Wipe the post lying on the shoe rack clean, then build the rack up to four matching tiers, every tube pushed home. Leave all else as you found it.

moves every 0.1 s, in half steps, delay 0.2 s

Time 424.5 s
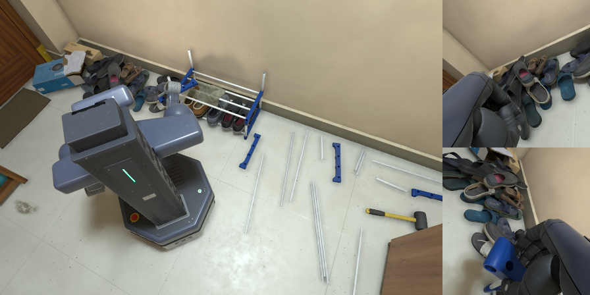C561 R393807505491599511435486574027t515523624i521570625m503559625r488560622l472563609e412798418 L304803468496594534509534406000t521456580i517453624m507457574r490460566l478462560e321802361

R450580457498488497500
R449582456499486496500
R449580456499486496500
R449580456498488497500
R449582456498488497500
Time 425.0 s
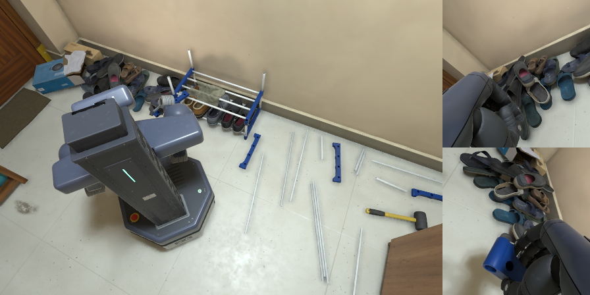C561 R380829493494600507426490566027t515523624i521570625m503559625r488560622l472563609e424804406 L304803468496594534509534406000t521456580i517453624m507457574r490460566l478462560e321802361

R451582455498486497500m501490495r500499500
R451582455496486498500e507502490
R449580456496488498500e495500494
R447580457498488497500e490498497
R449580456499486496500e486496501
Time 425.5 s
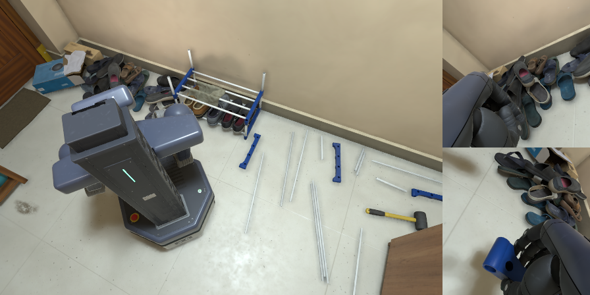C561 R366852481496600503418495557027t515523624i521570625m503559625r488560622l472563609e431805401 L304803468496594534509534406000t521456580i517453624m507457574r490460566l478462560e321802361

R450580457498486497500e477496503
R457578463499490498500e472494506
R463574468499492498500
R474570479499494498500
R487564490500496500500
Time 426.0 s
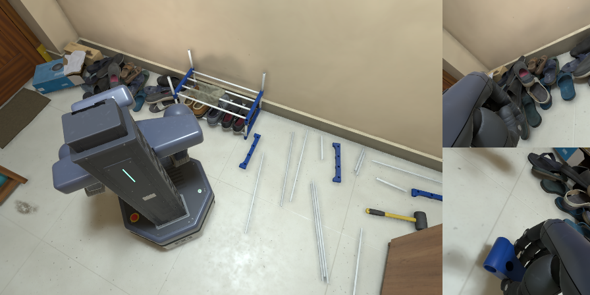C561 R353875470499600500412499547027t515523624i521570625m503559625r488560622l472563609e425804402 L304803468496594534509534406000t521456580i517453624m507457574r490460566l478462560e321802361

R496552495
R499542498
R500526500
R500512500
R500504500
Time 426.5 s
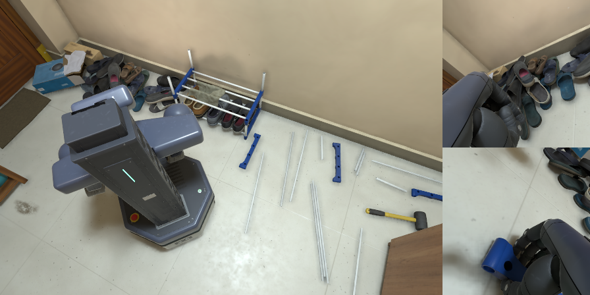C561 R350890467500600500410500545027t515523624i521570625m503559625r488560622l472563609e418802406 L304803468496594534509534406000t521456580i517453624m507457574r490460566l478462560e321802361

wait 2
R500498500t499515497i501495499m501492497r500499500
Rt499505499i500498500m500497499r500499500
Rt500499500i500501500m500501500r500501500l500501500
Rt500498500i500502500m500502500r500503500l500503500
Rt500497500i500504500m500504500r500504500l500504500
Rt500496500i500504500m500504500r500505500l500505500
Rt500490500i500511500m500518500r500519500l500516500
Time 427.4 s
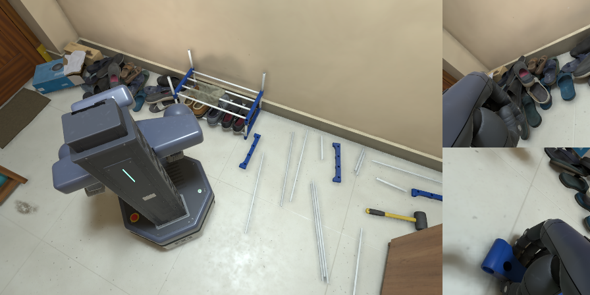C561 R350891467500600500411500545031t515520624i521571625m503560625r488561622l472564609e418802407 L304803468496594534509534406000t521456580i517453624m507457574r490460566l478462560e321802361

Rt500494500i500507500m500517500l500513500
Ri500504500l501512499
Rl501506499
Rt500501500
hold
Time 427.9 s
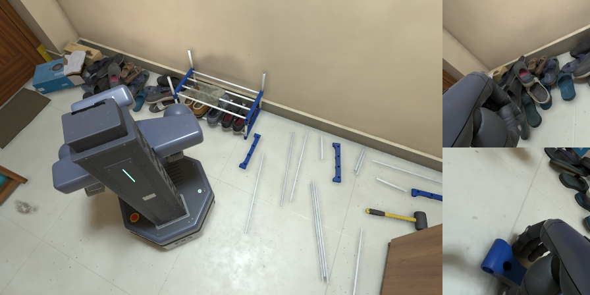C561 R350891467500600500411500545052t515512624i521581626m503579625r488580622l472580609e418802407 L304803468496594534509534406000t521456580i517453624m507457574r490460566l478462560e321802361

hold
Rm501501500
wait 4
R500498500
R500486500
R500472500
R502452499
R502436499
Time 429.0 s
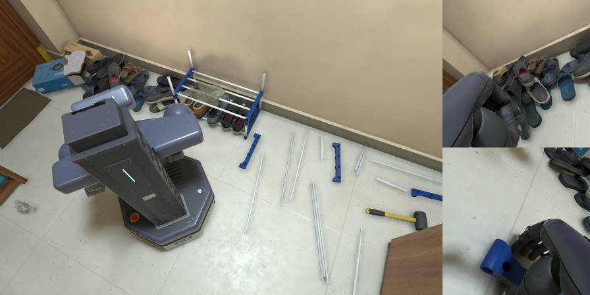C561 R350890467500600500411500545052t515513624i521580626m504581625r488581622l473583609e418802407 L304803468496594534509534406000t521456580i517453624m507457574r490460566l478462560e321802361

R500428500
R500430500
R502446499
R500464500e501500492
R500482500
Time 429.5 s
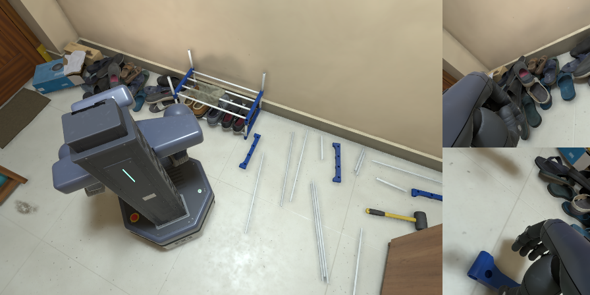C561 R350873467500600500411499545052t515513624i521580626m504581625r488581622l473583609e424804402 L304803468496594534509534407000t521456580i517453624m507457574r490460566l478462560e321802361

hold
hold
hold
R508500511t500501500r500499500l500499500
R521500527t500506500i500497500m500499500
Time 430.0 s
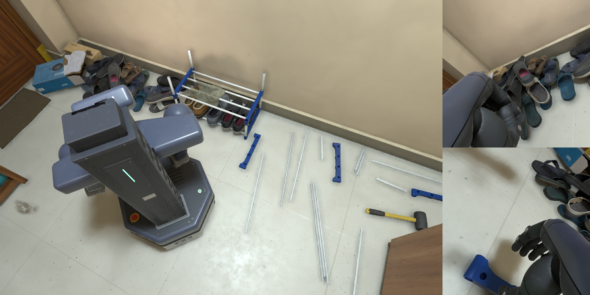C561 R350869467500600500411500545052t515513624i521580626m504581625r488581622l473583609e425804401 L304803468496594534509534406000t521456580i517453624m507457574r490460566l478462560e321802361

R535502546500502500500t500501500i500499500m499500500
R547504562500504500500m500499500
R553502570500504500500
R550502570
R540502553500502500500
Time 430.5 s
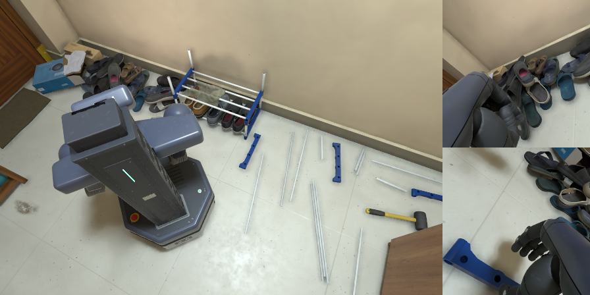C561 R359869479500600500411500546049t515515624i521579626m504580625r488580622l473582609e423803404 L304803468496594534509534406000t521456580i517453624m507457574r490460566l478462560e321802361

R525500533
R512498516503502500500
hold
R500500500
R500500500
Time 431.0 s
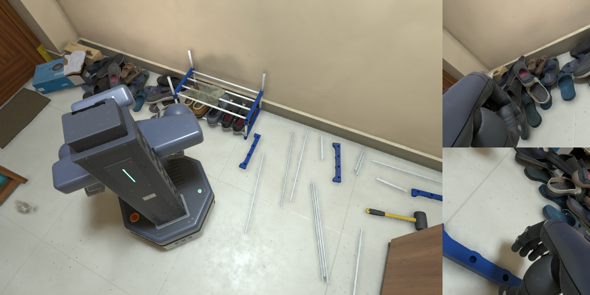C561 R366870489500600500412499548050t515515624i521579626m504580625r488580622l473582609e419802410 L304803468496594534509534406000t521456580i517453624m507457574r490460566l478462560e321802361

R500500500
R499510498
R495524496500498500500
R489540496
R484552495499498498500
R484554495
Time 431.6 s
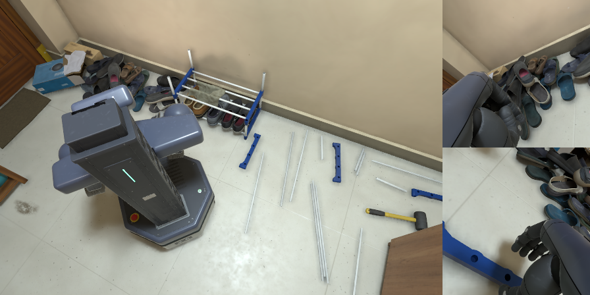C561 R366873489500600500412500547050t515515624i521579626m504580625r488580622l473582609e419802411 L304803468496594534509534406000t521456580i517453624m507457574r490460566l478462560e321802361

R489552496
R495546496
R498536497
R499526498
R500518500
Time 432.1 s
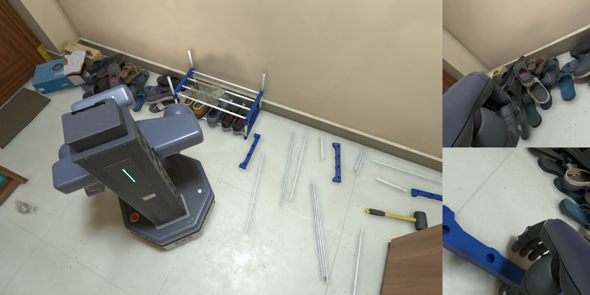C561 R362887488501600500412501547050t515515624i521579626m504580625r488580622l473582609e415799417 L304803468496594534509534406000t521456580i517453624m507457574r490460566l478462560e321802361

hold
hold
R500498500
hold
Rt500505500i500495500m500496500r500495500l500494500
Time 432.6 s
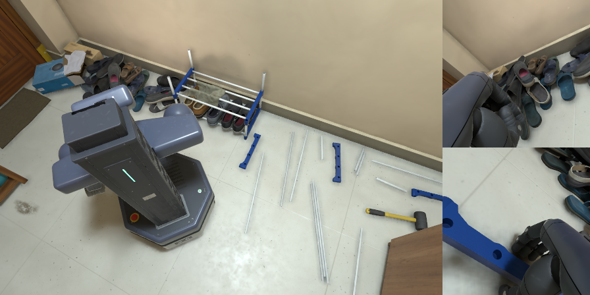C561 R362892488501600500412501547050t515515624i521579626m504580625r488580622l473582609e414798420 L304803468496594534509534406000t521456580i517453624m507457574r490460566l478462560e321802361

hold
Ri500495500m500496500r500495500l500494500
Rt500504500i500494500m500496500r500494500l500494500
Rt500504500i500494500m500496500r500494500l500494500
Rt500504500i500494500m500496500r500494500l500495500
Rt500504500i500494500m500496500r500494500l500495500
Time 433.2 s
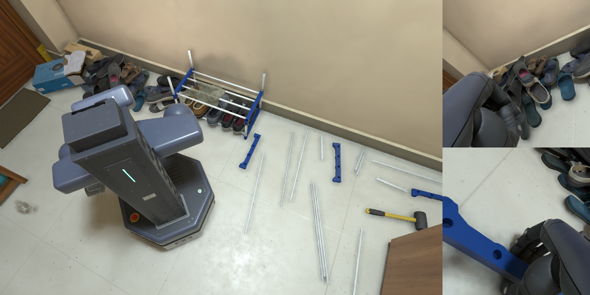C561 R362892488501600500412501547038t515520624i521572626m504574625r488573622l472574609e414798420 L304803468496594534509534406000t521456580i517453624m507457574r490460566l478462560e321802361

Rt500504500i500494500m500496500r500494500l500495500
Rt500504500i500494500m500496500r500494500l500495500
Rt500505500i500494500m500496501r500494500l500495500
Rt500500499i500499500m500496501r500499499l500495500
Rt500500499i500500499m500495500l500495500
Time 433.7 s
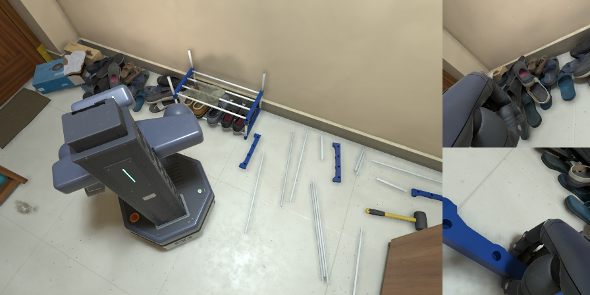C561 R362892488501600500412501547026t515525625i521564626m504568625r488565622l472566609e414798420 L304803468496594534509534406000t521456580i517453624m507457574r490460566l478462560e321802361

Rm500494499r500500499l500495500
Rt500501500m500494499l500495500
Rt500504500i500497500m500499500l500499500
Rt501513498i500494499m500499499r500499500
Rt502521495i500490497m500497498r500498500
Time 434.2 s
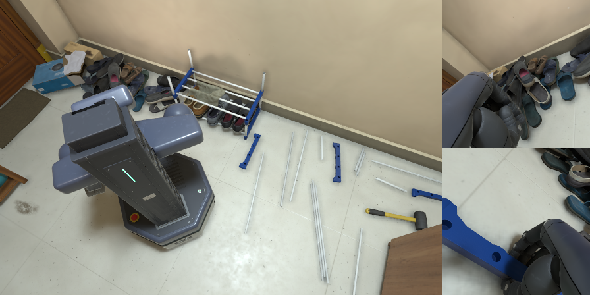C561 R362892488501600500412501547025t515523624i521564625m504562626r488564621l472558609e414798420 L304803468496594534509534406000t521456580i517453624m507457574r490460566l478462560e321802361

Rt502521494i500490497m500495498
Rt501521494i499488496m500492497r500497499l500499500
hold
Ri499487496
Rm500493498
hold
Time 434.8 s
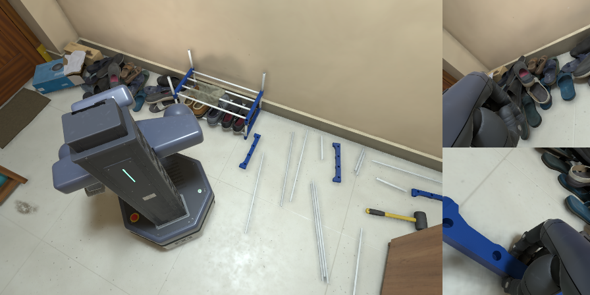C561 R362892488501600500411501547022t515526624i521563625m504563625r487563621l472559609e414798420 L304803468496594534509534406000t521456580i517453624m507457574r490460566l478462560e321802361

R500494500
R500484500e496500491
R500468500e497504480
R500452500e504510472
R497446492
R488450481500498500500
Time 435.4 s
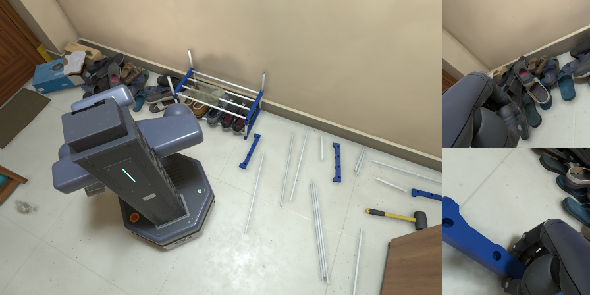C561 R362888488501600500411501547022t515526624i521562625m504563626r487563621l472559609e414799418 L304803468496594534509534406000t521456580i517453624m507457574r490460566l478462560e321802361

R477464463
R464482439
R460500427
R461512432500498500500
R470528447
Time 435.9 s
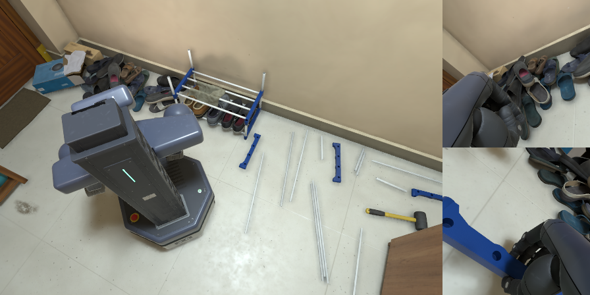C561 R357877479501600500411501546022t515526624i521562625m504562626r487563621l472559609e419802407 L304803468496594534509534406000t521456580i517453624m507457574r490460566l478462560e321802361

R483542468
R491546484
R496544495
R500534500
R500518500
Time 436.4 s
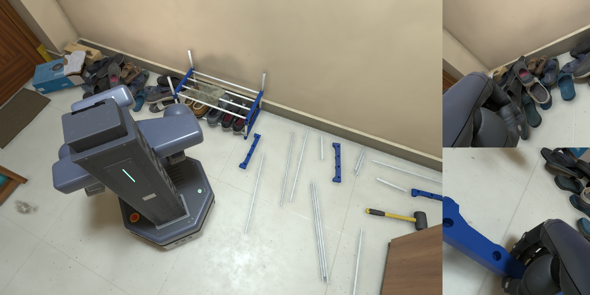C561 R351886467501600500411501545022t515526624i521562625m504562626r487563621l472559609e419802405 L304803468496594534509534406000t521456580i517453624m507457574r490460566l478462560e321802361

R500508500
hold
hold
hold
Rt500511498i500494499m500497499r500499500
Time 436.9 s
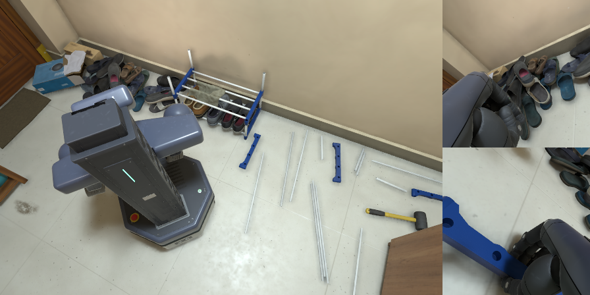C561 R350892467501600500411501545022t515525625i521563626m504563626r487563621l472558609e417801407 L304803468496594534509534406000t521456580i517453624m507457574r490460566l478462560e321802361

Rt501500500i500499500m500499500r500499500
Rt500498500i500501500m500502500r500502500l500502500
Rt500498500i500503500m500503500r500503500l500503500
Rt500497500i500504500m500504500r500505500l500505500
Rt500494500i500510500m500510500r500509500l500509500
Rt500488499i500515499m500515499r500511500l500517501
Rt500492499r500512500l500514501
Rt500495500r500509500l501512500
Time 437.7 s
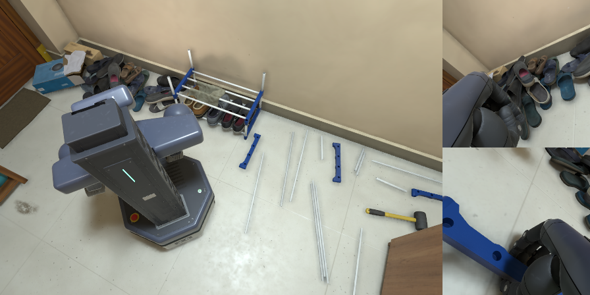C561 R351892467501600500411501545035t515520625i521570626m504570626r487570621l472566609e417801407 L304803468496594534509534406000t521456580i517453624m507457574r490460566l478462560e321802361

Rl500507499
Rl500505499
Rt500501500
hold
hold
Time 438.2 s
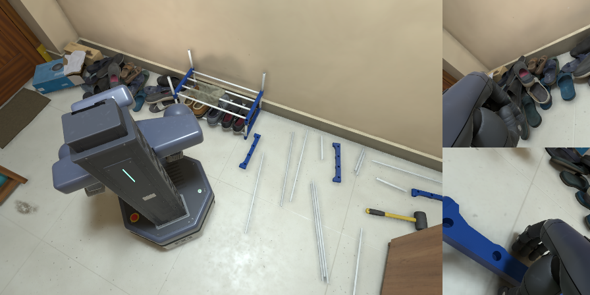C561 R350892467501600500411501545053t515513625i521580625m504580625r487581621l472583609e417801407 L304803468496594534509534406000t521456580i517453624m507457574r490460566l478462560e321802361

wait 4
R500492500
R500480500
R502462499
R502442499e515506476
R500430500e515506476
R500428500
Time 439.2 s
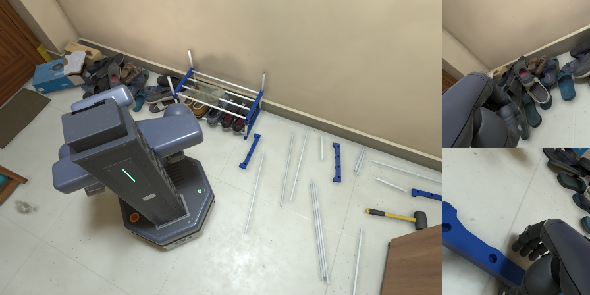C561 R351887467501600500411500545052t515513624i521580625m504580625r487581621l472583609e419802405 L304803468496594534509534406000t521456580i517453624m507457574r490460566l478462560e321802361

R500438500
R500456500
R500474500
R500488500
hold
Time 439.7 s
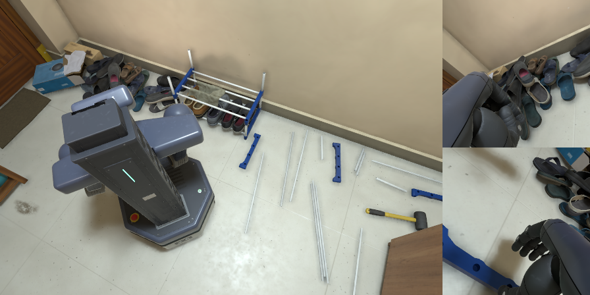C561 R351870467501600500411500545052t515513624i521580625m504580625r487581621l472583609e424804401 L304803468496594534509534406000t521456580i517453624m507457574r490460566l478462560e321802361

hold
hold
Rt500499500i500501501m500499500
Rt500494501i499508502m500490497r500494499l501499500
Rt500485501i497516501m501471479r501474488l503483498
Rt500479499i495518499m502465460r502462468l506461483
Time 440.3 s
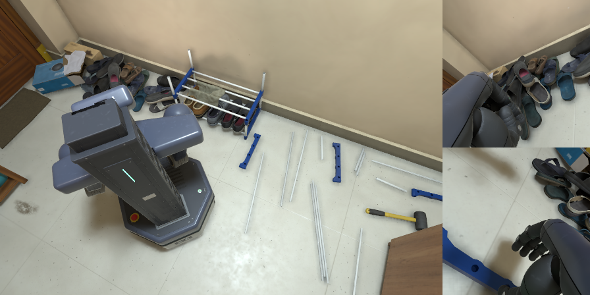C561 R351869467501600500411501545053t515513624i521581625m504580625r487581621l472583609e424804401 L304803468496594534509534406000t521456580i517453624m507457574r490460566l478462560e321802361

Rt500481498i495517497m502475456r503468452l506458461
Rm501490473r502484461l504474455
Rl501493470
Rm500500495l500501487
Rr500500498
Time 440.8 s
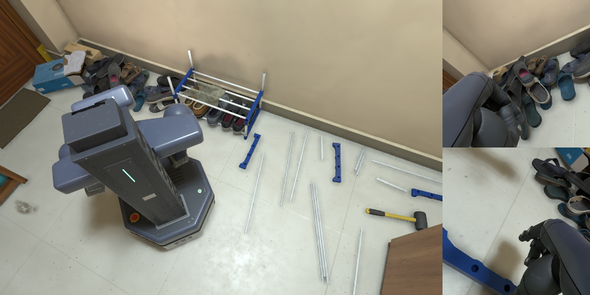C561 R350869467501600500411501545070t515489623i515605624m506543578r490540573l479537568e424804401 L304803468496594534509534406000t521456580i517453624m507457574r490460566l478462560e321802361

Rr500500498l500501497 B498504495
Rr500500498 B494514481
Rr500500498 B489527463
Rr500500498 B485538450
B483541446
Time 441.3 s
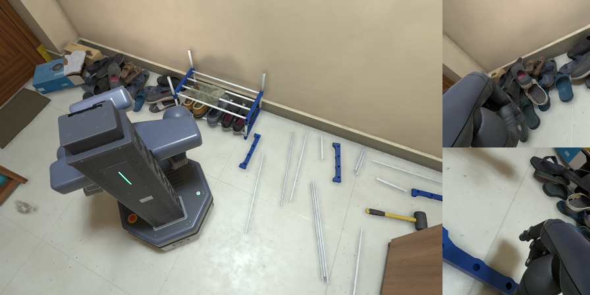C561 R352869466500600500413501549071t515488623i515605624m506543574r490540568l479539560e423804398 L305803469498594534505534406000t521456580i517453624m507457574r490460566l478462560e319802361

B485537450
Rr500501499 B489527463
B495513482
hold
hold
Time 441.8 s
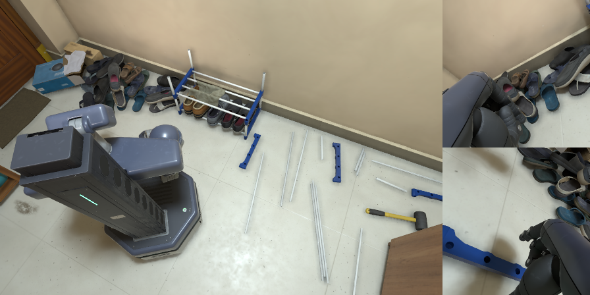C561 R355869460501600500422501563071t515488623i515605624m506543574r490540566l478539560e413804380 L309803470504594534490534407000t521456580i517453624m507457574r490460566l478462560e304802362

hold
hold
hold
hold
R515500506500506500500t500506501i500494501
R534502515500512500500t500511501i500489501
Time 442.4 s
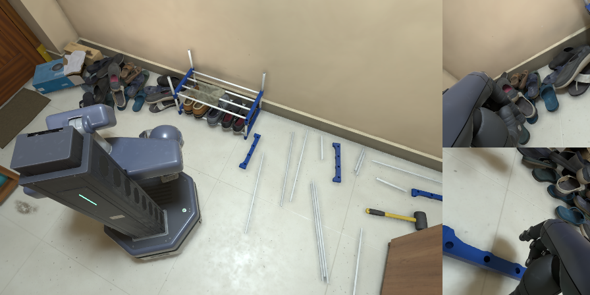C561 R355869460501600500422501563071t515488623i515605624m506543574r490540566l478539560e413804379 L310803471504594534489534407000t521456580i517453624m507457574r490460566l478462560e304802362

R559504528500522500500t500512501i500488501
R577506539497530500500t500511498i500486493
R589508545497534500500t500511493i500486487
R595508546499534498500t500513485i501487483
R597508545499536498500t500511484i501490488
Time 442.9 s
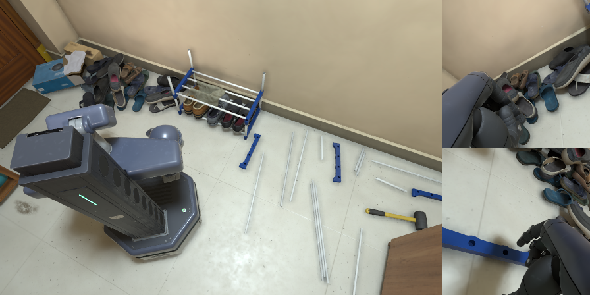C561 R367870466501600499433501574051t515501624i515591624m506543574r490540566l478539560e415804379 L309803471504594534489534407000t521456580i517453624m507457574r490460566l478462560e304802362

R597506545499536498500t501511489i501490495e487496512
R597506542497536500500t501512495i501490499
R598508534499536498500i500495500
R601508521499536498500t500503499i500496500
R604506511499536498500i500498500
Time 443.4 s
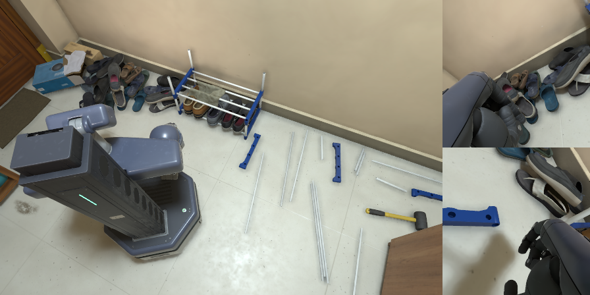C561 R393872478500600496462504592023t516520607i517571608m506543574r490540566l478539560e414804382 L309803471504594534489534407000t521456580i517453624m507457574r490460566l478462560e304802362

R608506506500536500500t500499500
R607506502500536500500t501502500
R607506502499536498500t501500500e495498514
R607506502499536498500t500503499i500496499m500500499r500500499l500500499e489496521
R605506496500536500500t500502500i500499500m500501500r500499500l501500500e494496522
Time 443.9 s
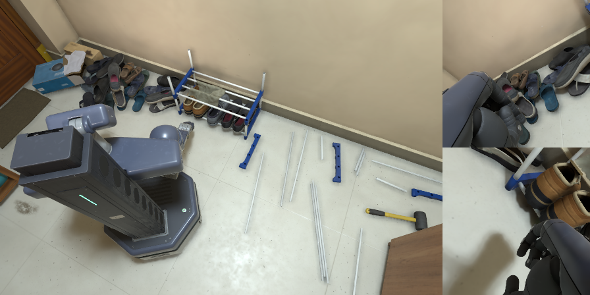C561 R422875481499600495495505600016t517524607i517567608m506543574r490540566l478539560e416804384 L310803471504594534489534407000t521456580i517453624m507457574r490460566l478462560e304802362

R603506487499536498500t500503499i501497499r500500499e499496518
R602506476499536498500t500501500i500501500r500500501l500500501e503498510
R600506467502536499500i500501500m500500501e505500504
R598506461502536499500
R596504458499536498500
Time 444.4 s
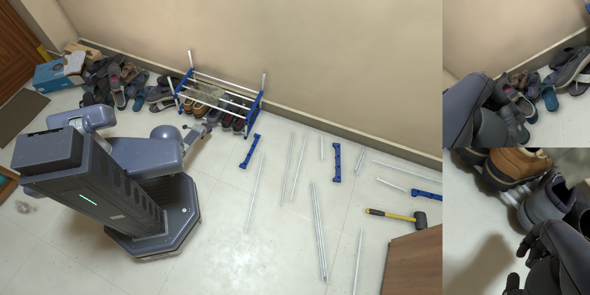C561 R451877479497600494530506595013t517527606i518565607m506544574r490540566l479539559e415803389 L310803471504594534489534407000t521456580i517453624m507457574r490460566l478462560e304802362

R597504456499536498500
R597504456500536497500
R593506450500536497500
R588506444500536500500
R580504434500536500500e505498516
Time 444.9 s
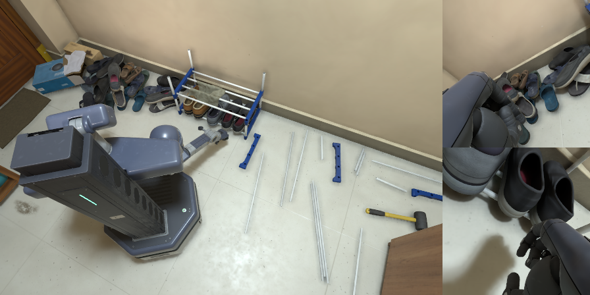C561 R478878467496600496561506579013t517527606i518567608m506543574r490540566l478539560e417803392 L310803471504594534489534407000t521456580i517453624m507457574r490460566l478462560e304802362

R574504426500536497500e504500509
R572502423500536497500
R572502420500538497500
R570504420500536497500
R567504419500536497500
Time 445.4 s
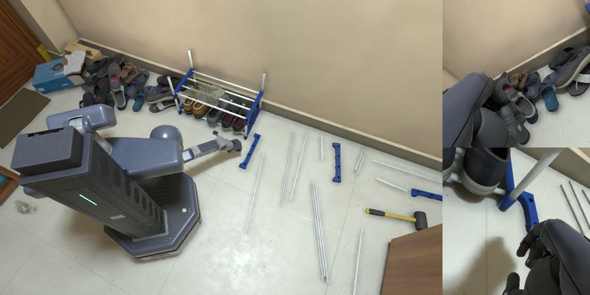C561 R501880449496600497584505554013t517527606i518567608m506543574r490540566l478539560e420803395 L310803471504594534489534407000t521456580i517453624m507457574r490460566l478462560e304802362

R560504414499536498500
R552504410499536498500e516496521
R542504403500536497500e512496513
R534502399500536497500
R533502397500536497500
